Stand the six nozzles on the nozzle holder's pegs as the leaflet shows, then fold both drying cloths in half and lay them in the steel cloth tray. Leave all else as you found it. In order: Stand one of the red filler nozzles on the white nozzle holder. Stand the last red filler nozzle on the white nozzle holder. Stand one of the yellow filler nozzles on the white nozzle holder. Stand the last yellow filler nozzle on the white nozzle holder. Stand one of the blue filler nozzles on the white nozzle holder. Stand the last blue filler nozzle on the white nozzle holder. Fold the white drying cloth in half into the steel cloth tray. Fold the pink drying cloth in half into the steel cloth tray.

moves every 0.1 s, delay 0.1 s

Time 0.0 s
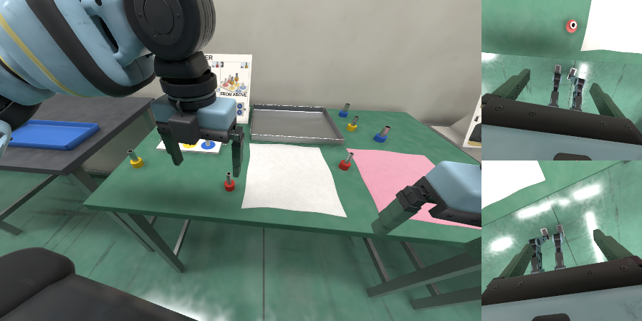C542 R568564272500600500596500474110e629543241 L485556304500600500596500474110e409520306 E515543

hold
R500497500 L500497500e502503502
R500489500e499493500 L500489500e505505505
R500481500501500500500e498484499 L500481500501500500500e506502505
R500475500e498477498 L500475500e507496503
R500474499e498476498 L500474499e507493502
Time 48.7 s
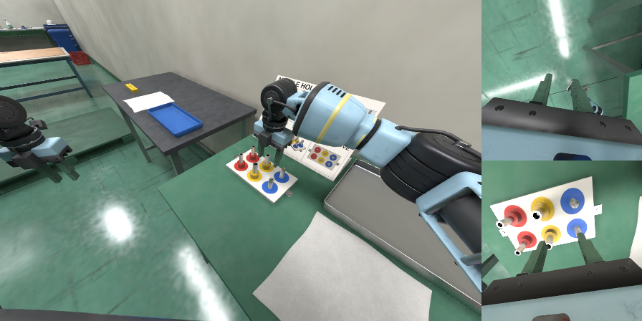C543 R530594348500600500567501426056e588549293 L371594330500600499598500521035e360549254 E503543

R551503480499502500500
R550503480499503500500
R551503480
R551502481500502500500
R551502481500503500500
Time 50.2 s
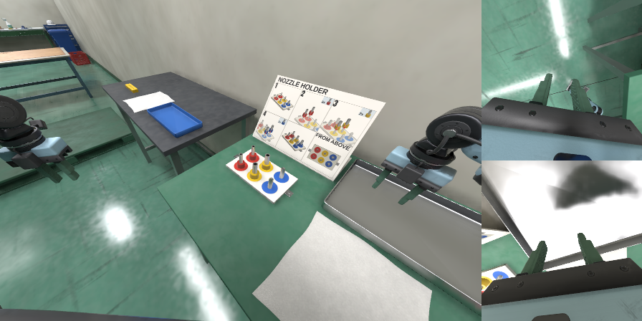C543 R612598314499600500557501418056e641550242 L370594330500600499598500521035e360549254 E503543

R550502480500502499500
R550502481500503499500
R551502480
R551502480499502500500
R550502480500503500500
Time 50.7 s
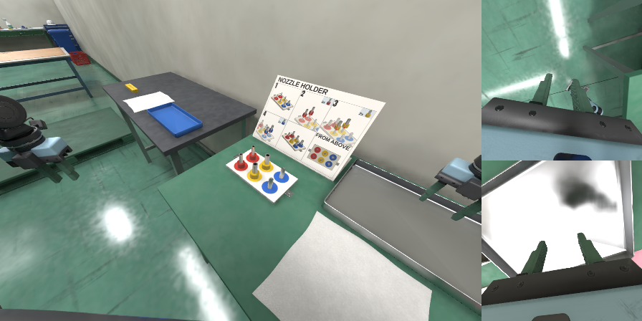C543 R639599304500600500554500416056e645548227 L370594330500600499598500521035e360549254 E503543

R550502480500503500500
R551502479500502500500
R550502480500502500500
R550502480500502500500
R550502480500502500500
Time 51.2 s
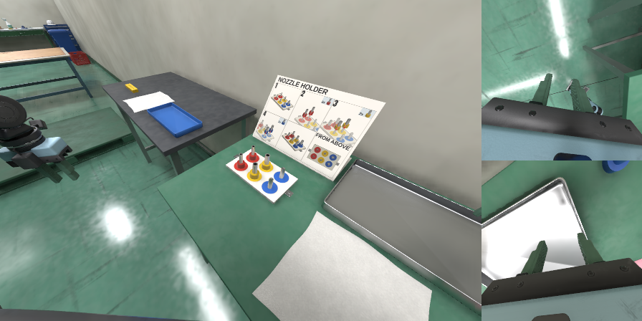C543 R666600293499600500550500413056e646546219 L370594330500600499598500521035e360549254 E503543

R550502480500503499500
R548502481500503499500
R546502481500502500500
R538502485
R528502489500501499500
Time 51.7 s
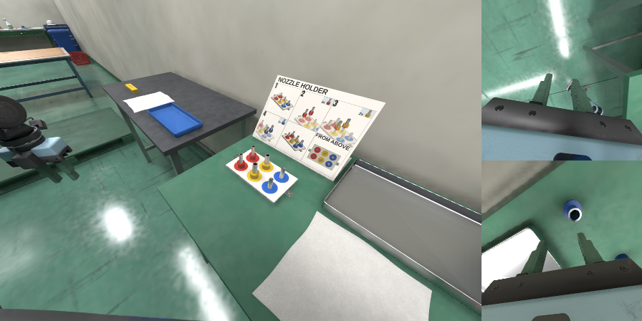C543 R692600282499600500546501411056e646547222 L371594330500600499598500521035e360549254 E503543

R514501495500501499500
R505500499
hold
hold
hold
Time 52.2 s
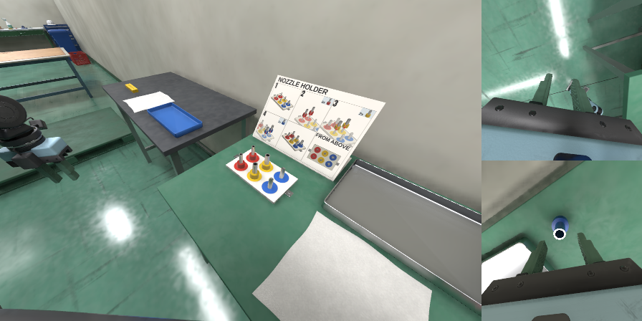C543 R698600280499600500545500411056e646548224 L371594330500600499598500521035e360549254 E503543

hold
R500501500
hold
R499501499
hold
R500500500
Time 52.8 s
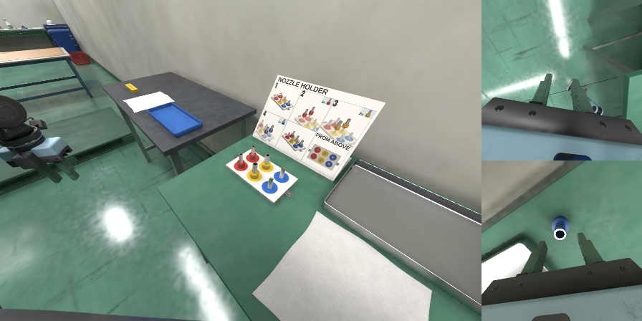C543 R698601280500600500545500411056e646548224 L371594330500600499598500521035e360549253 E503543

hold
R503504502
R507511504
R508518505
R506522503
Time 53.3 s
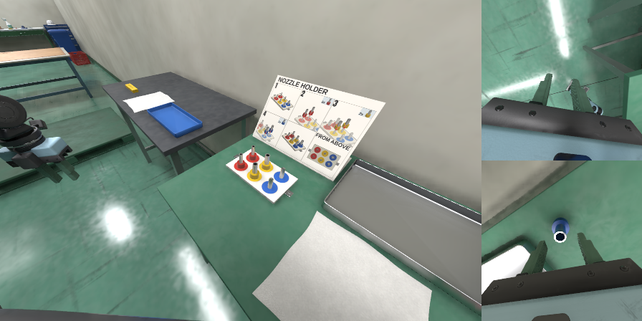C543 R699603281500600500545500411056e645549226 L371594330500600499598500521035e360549254 E503543

R504522502
R502520500
R500515500
hold
hold
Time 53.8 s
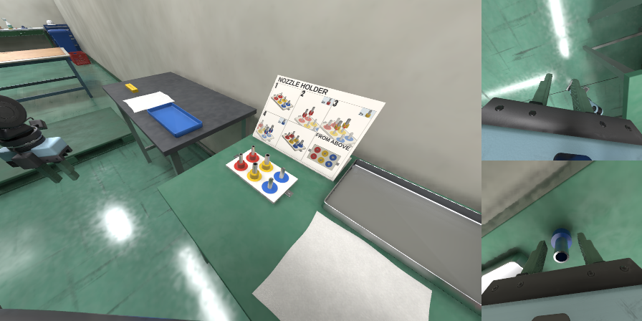C543 R701614281500600500545500411056e644552230 L371594330500600499598500521035e360549254 E503543

hold
R500500500500500500460
R500500500500500500460
R500500500500500500460
R500500500500500500460
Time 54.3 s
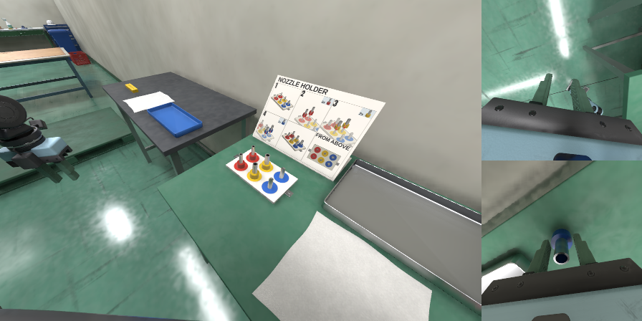C543 R701614282500600500545500411028e644552230 L370594330500600499598500521035e360549254 E503543

R500500500500500500472
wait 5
R500499500
hold
hold
hold
R500487500
R499473501
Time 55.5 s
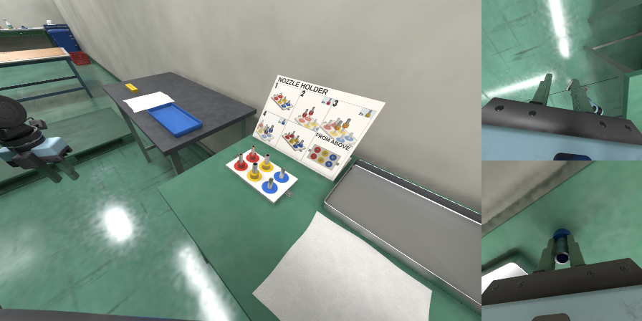C543 R701612282500600500546500411022e644551230 L370594330500600499598500521035e360549253 E503543

R495460502
R488454505
R477458510500499500500
R466468515500498500500
R457482519499497500500
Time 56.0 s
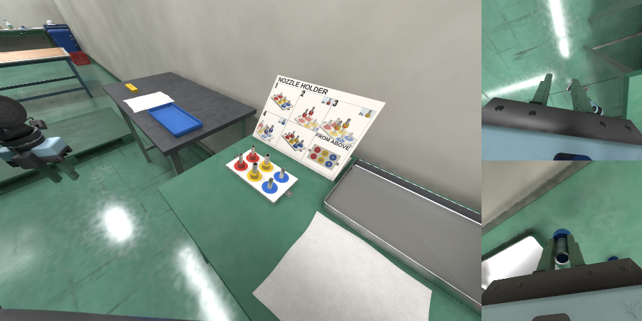C543 R691591286500600500547500412022e645546225 L371594330500600499598500521035e360549254 E503543

R453492521499497500500
R451498522
R451500522500498501500
R450501522500497501500
R450501522500497501500
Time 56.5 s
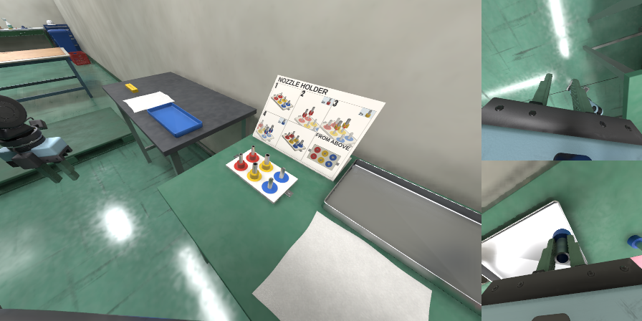C543 R666589297501600500551499414022e646547225 L370594330500600499598500521035e360549254 E503543

R451501522500497500500
R451500522500497500500
R450500522e496502519
R451500521501498501500
R451500521501497501500
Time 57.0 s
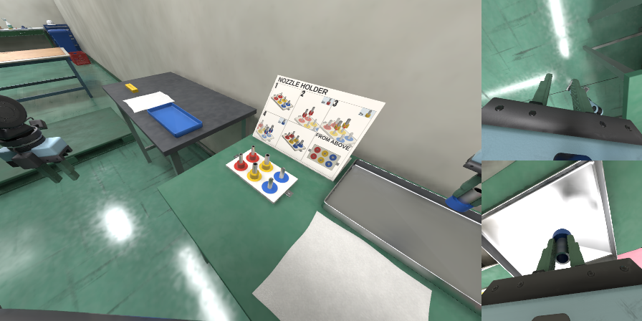C543 R639589309500600500555500416022e644549234 L371594330500600499598500521035e360549254 E503543

R451501521500497500500
R451500522500497500500
R451500522
R451500522500498500500
R451500521500497500500
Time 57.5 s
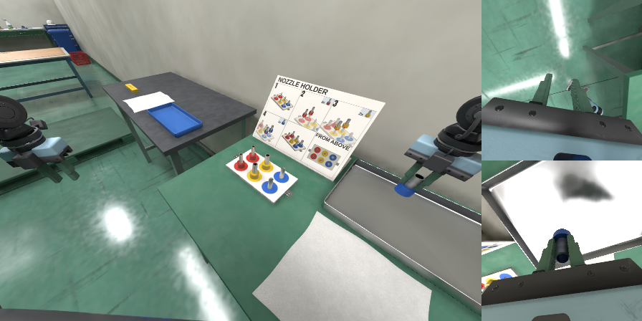C543 R613590321500600500558500419022e637552251 L371594330500600499598500521035e360549254 E503543

R451500521500497500500e481502533
R451500521500497501500e479500533
R451500521
R451500521500498500500
R450500522500497500500e471493533
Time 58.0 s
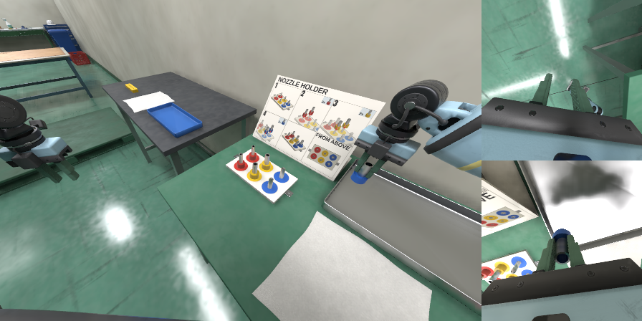C543 R586590332500600500562500422022e625553269 L370594330500600499598500521035e360549254 E503543

R450500522500497500500e470491530
R451500521501497500500
R451501520501497500500
R451501521500498500500
R451500521500498500500
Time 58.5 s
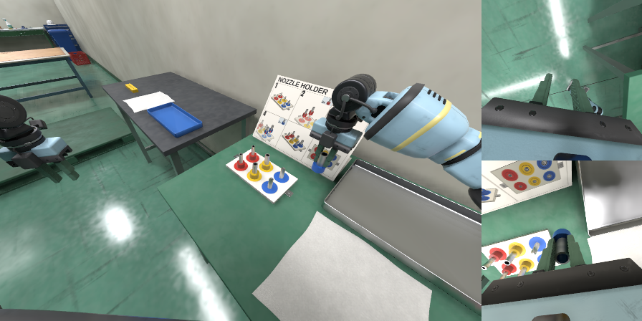C543 R563590343500600500566500425022e610551282 L370594330500600499598500521035e360549254 E503543

R452501520500497500500
R455505518
R469513513501498500500
R484518507
R496513503
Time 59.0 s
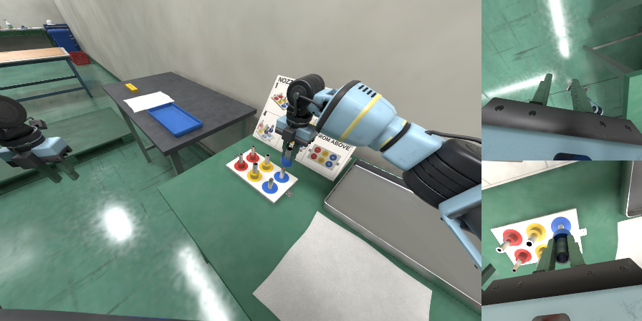C543 R542594352501600500569499427022e589550293 L371594330500600499598500521035e361549253 E503543

R500505500500500501500
hold
hold
R499503499
R499508497
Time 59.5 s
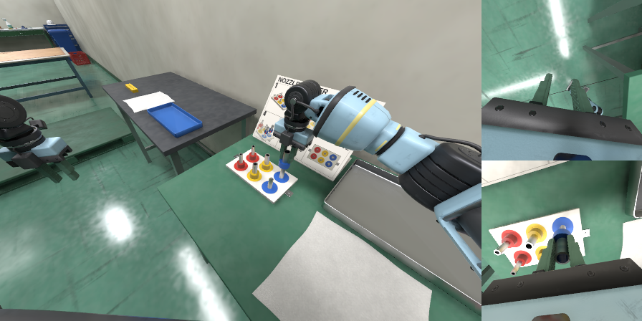C543 R541597352500600500569500427022e588552293 L371594330500600499598500521035e360549254 E503543

R500513498
R500515499
R500518500
R500521500
R500522500
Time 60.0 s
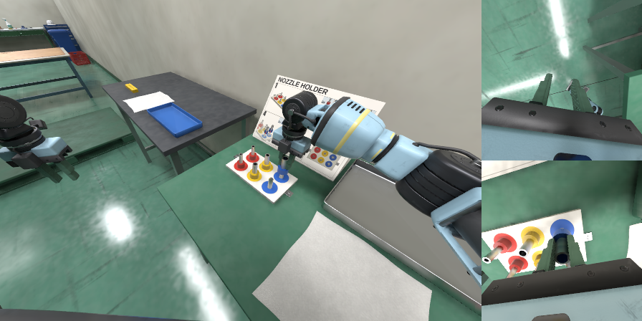C543 R541605352500600500569500427022e589557292 L370594330500600499598500521035e360549253 E503543

R500520500
R500512500
hold
hold
R499500500500500500518
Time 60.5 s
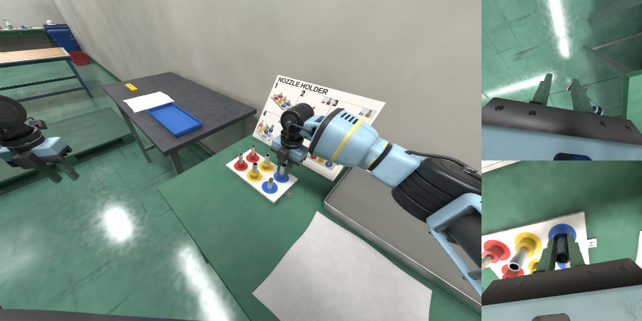C543 R541611352500600500569500427022e589559292 L370594330500600499598500521035e360549253 E503543

hold
R500500500
hold
R500497500
R500487500
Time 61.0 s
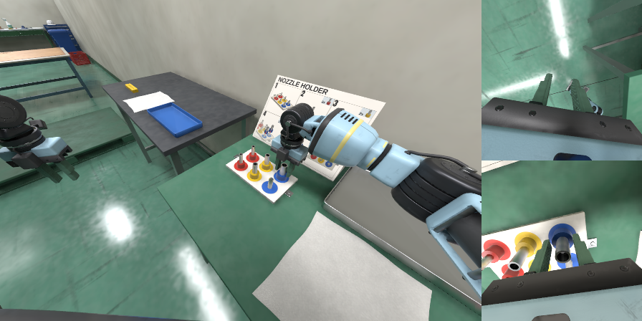C543 R541611352500600500569500427040e589559292 L370594330500600499598500521035e360549253 E503543

R501475499500500500516
R505464496
R511460490
R523473480500501500500
R534491470
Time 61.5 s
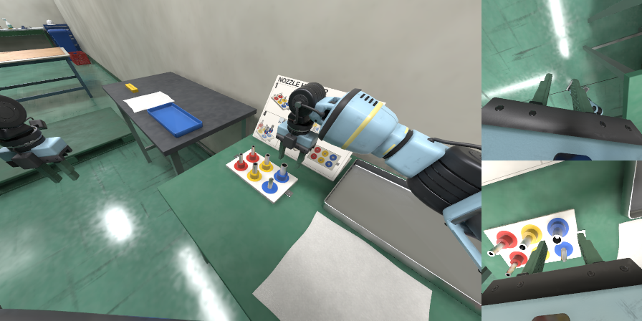C543 R546595347500600501568500427056e596552290 L371594330500600499598500521035e361549254 E503543

R540500466500501500500
R541502465
R540502464499501500500
R539502464
R540502465500501499500
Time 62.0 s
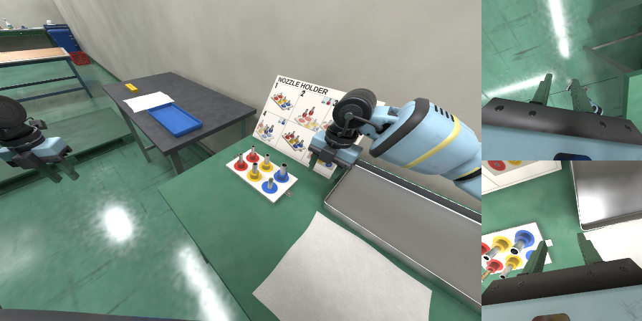C543 R565595330500600500567500426056e615554278 L370594330500600499598500521035e360549254 E503543

R540503465
R540503465499501500500
R540502465499501500500
R540502464499501500500
R540502464500501500500
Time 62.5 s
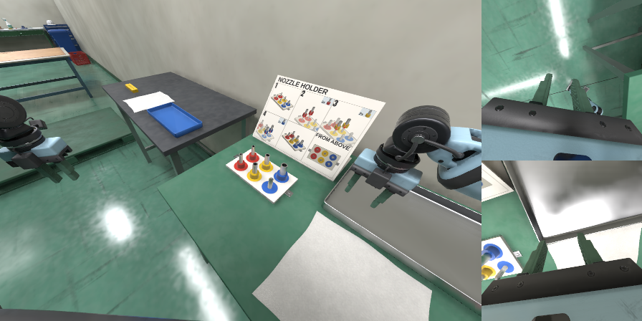C543 R588596309500600500566500425056e637553251 L370594330500600499598500521035e360549253 E503543

R540502465500501500500
R539502465499501500500
R539502465499501500500
R540501465
R540501464500501500500
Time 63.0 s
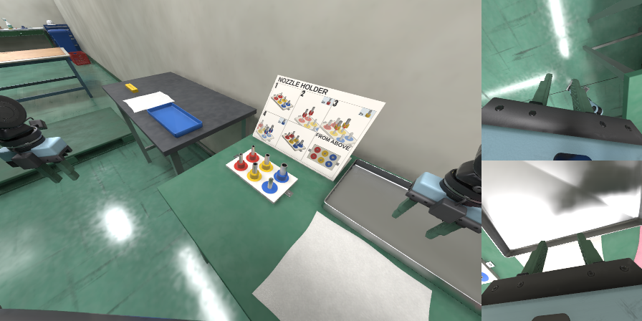C543 R609597289500600500565500424056e646547223 L371594330500600499598500521035e360549253 E503543

R539502465
R540502464499501499500e498485449
R540502464e494486452
R539501465500501500500e491487454
R539501465500501500500e489488457
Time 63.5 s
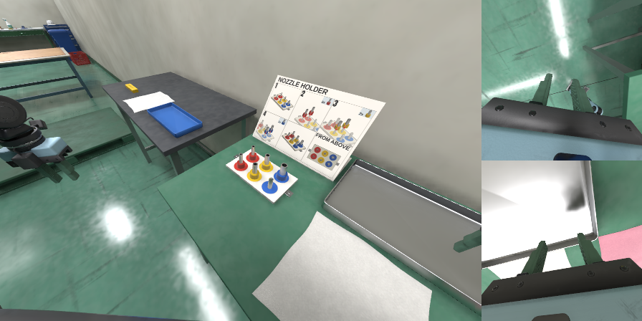C543 R630598270500600500563500423056e644538195 L370594330500600499598500521035e360549253 E503543

R540501464500501500500e487489460
R540502464e487492466
R540502464499501500500
R539501465
R539502464500501499500
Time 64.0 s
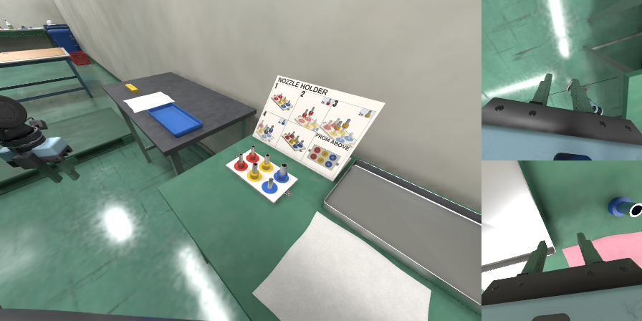C543 R651599251500600500562500422056e637534177 L370594330500600499598500521035e360549254 E503543

R539501464500502499500
R538501465e490500483
R537501467e492502487
R530501473500501500500e495501492
R522501480e497500495
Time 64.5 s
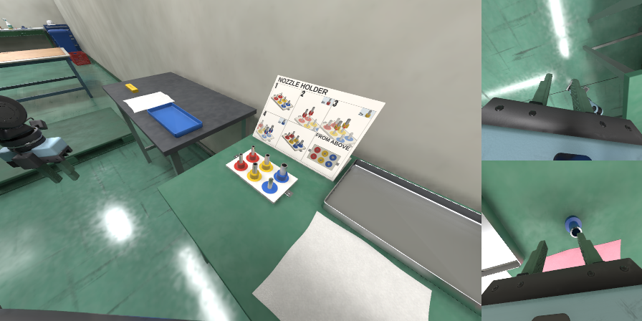C543 R670600233500600500560500420056e632533168 L370594330500600499598500521035e360549254 E503543

R511500490
hold
R500500500
hold
R500502500
R500509500
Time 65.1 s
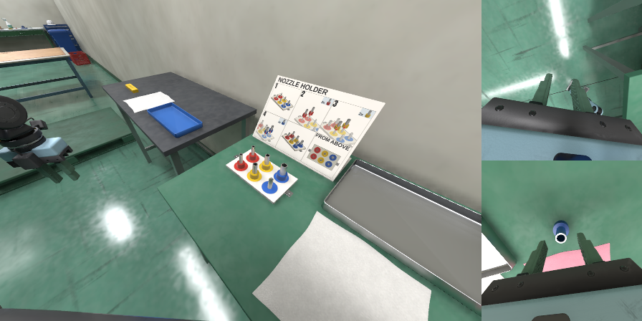C543 R673600231500600500560500420056e631533168 L371594330500600499598500521035e360549254 E503543

R499518501
R499523501
R500524501499500500500
R500523501e504507505
R500520501
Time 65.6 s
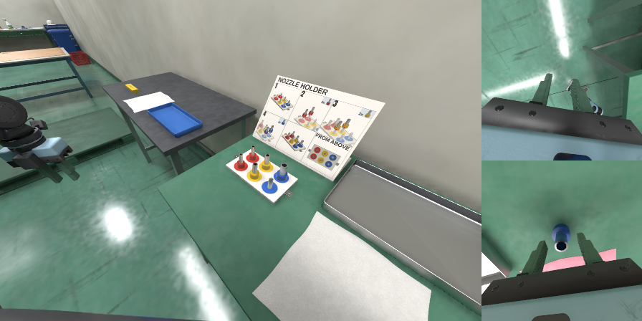C543 R673610231500600499560499420056e633535170 L371594330500600499598500521035e360549254 E503543

R500511500
hold
hold
R500500500500500500460
R500500500500500500460
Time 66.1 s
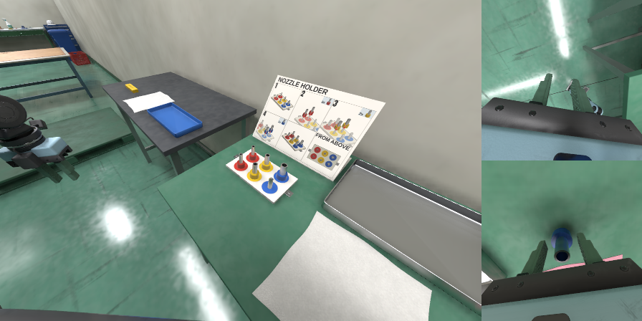C543 R673614231500600499560499420055e633536170 L371594330500600499598500521035e360549254 E503543

R500500500500500500460
R500500500500500500467
hold
hold
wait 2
R500487500
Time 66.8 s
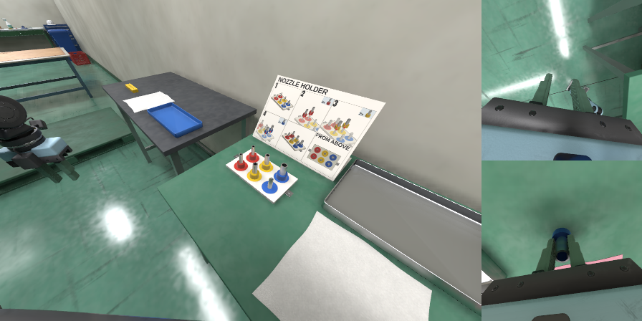C543 R673614231500600500560500420023e633536170 L371594330500600499598500521035e360549254 E503543

R499472501
R495459503e495493494
R488453507e496493496
R478458516500499501500
R468469524
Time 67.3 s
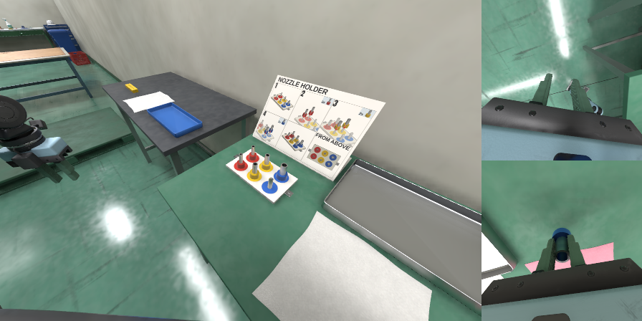C543 R671598233501600500560499420023e631533168 L370594330500600499598500521035e360549254 E503543

R461482530500499500500
R457493532500499500500e508501513
R456499533e511505517
R456500534501499501500e513506522
R456500533
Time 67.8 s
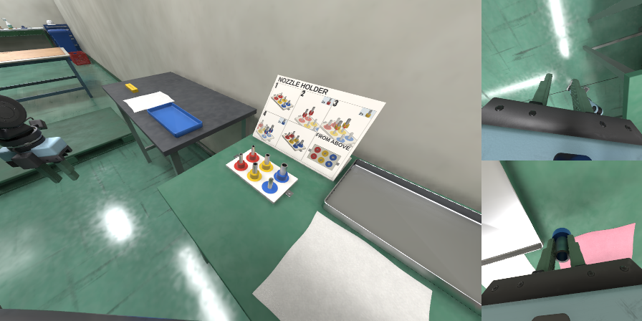C543 R648589250500600499561499421023e636532176 L371594330500600499598500521035e360549254 E503543

R455500533500499500500
R455500533500499500500
R456500533
R456500533501499501500
R455501534501498501500
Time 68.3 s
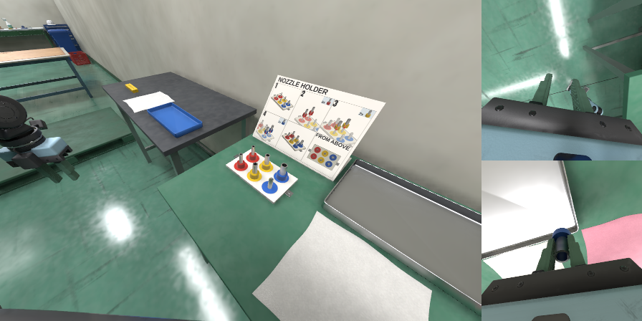C543 R624589268500600499563499422023e644537197 L371594330500600499598500521035e360549254 E503543

R455501533
R455500533
R455500533500499500500
R456500533
R455500533500499501500e487518562
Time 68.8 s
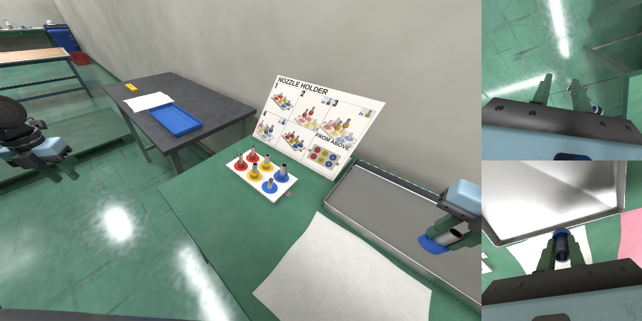C543 R603589284500600500564500424023e646546222 L371594330500600499598500521035e360549254 E503543

R456500533e482513559
R455499533500499500500
R455500532
R455500533501498500500e471501551
R455500533e470490546
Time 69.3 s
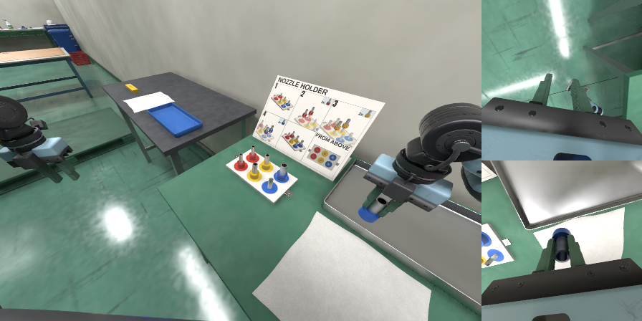C543 R577590303500600499566499425023e632555260 L371594330500600499598500521035e360549254 E503543

R455499532e468487543
R455499532500499501500e465493540
R455500532e462496537
R455500533501499500500e460489534
R455500533501499500500e459488530
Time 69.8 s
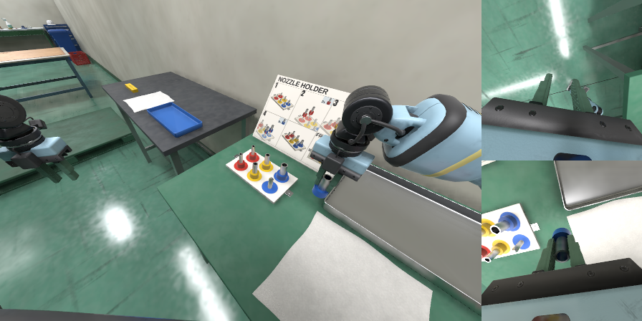C543 R553589321500600499567499426023e612549281 L370594330500600499598500521035e360549253 E503543

R456500532e456493527
R457502531500498501500
R460505529
R472513521
R486518511
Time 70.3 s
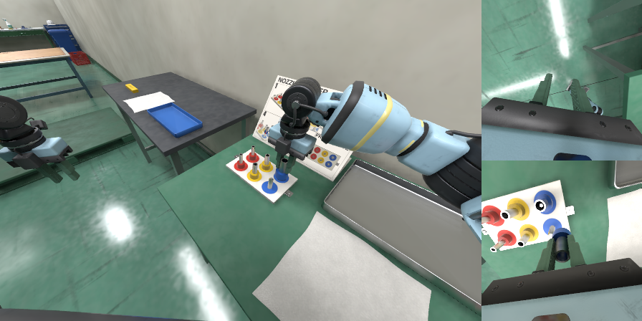C543 R530591338500600499569499427023e590548293 L371595330500600499598500521035e360549254 E503543

R496514504
hold
hold
R500500500
R500501500
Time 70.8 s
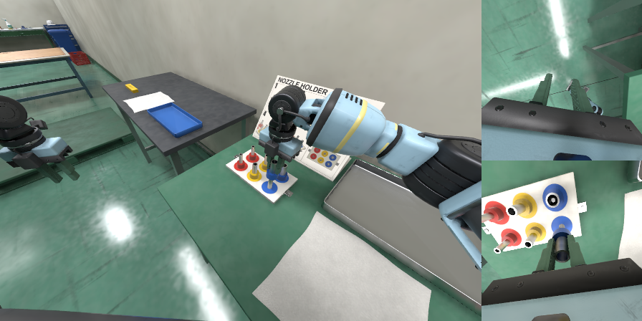C543 R528596339500600500569500427023e589550293 L371594330500600499598500521035e360549254 E503543

R500504500
R500507500
R499508500
R499509500
R500513500
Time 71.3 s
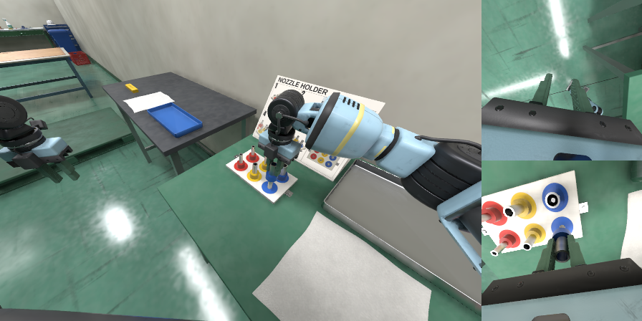C543 R528599340500600500569500427023e588551293 L371594330500600499598500521035e360549254 E503543

R500516500
R500518500
R500519500
R500519500
R500516500
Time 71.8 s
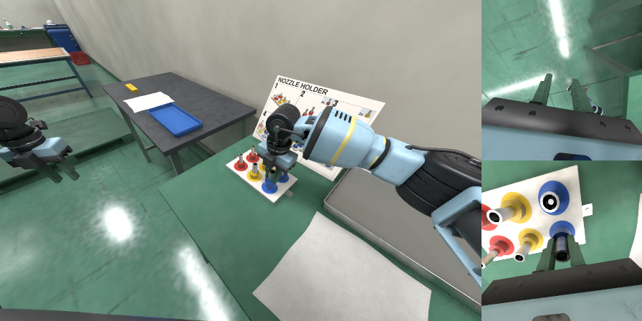C543 R528609339500600500569500427023e588556293 L371594330500600499598500521035e360549254 E503543

R500509500
hold
hold
R500500500500500500517
hold
hold
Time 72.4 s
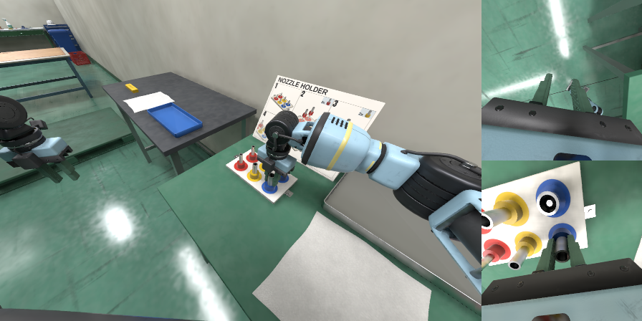C543 R528611339500600500569500428031e588557293 L371594330500600499598500521035e360549254 E503543

hold
R500498500
R500491500
R500481500
R500472500
